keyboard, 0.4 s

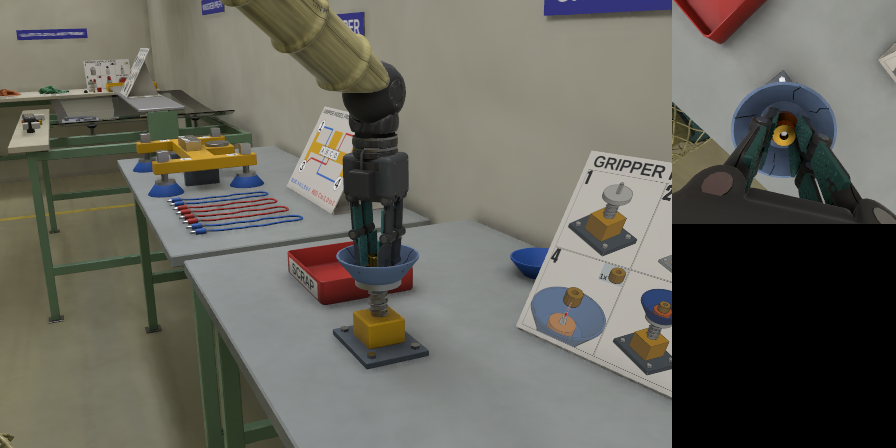R 51 312 954, 1 100 0, 84 0 -54, 25. Camera 458, -1 27 96, 100 3 0

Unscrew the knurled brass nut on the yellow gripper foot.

> q48 x4
